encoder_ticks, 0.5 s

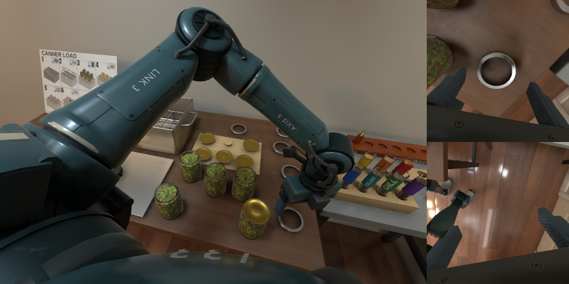R joints 97 67 -80 113 -80 104 6, 396 -299 250, -1 1 -100, 68 -74 -1, 110. L joints 106 5 -123 96 -75 58 125, 409 -12 71, 1 0 -100, 68 -73 0, 88. Torso joints 406. Base. Head 33 43. Camera 98 46 519, 61 40 -68, 55 -83 0
3155,2805,1138,3339,1141,3229,2116,110,3250,2104,646,3136,1189,2708,3469,88,406,0,0,2048,2428,2537

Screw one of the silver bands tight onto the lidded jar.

3155,2805,1138,3338,1141,3229,2116,110,3217,2085,624,3123,1160,2680,3488,88,406,0,0,2048,2426,2537
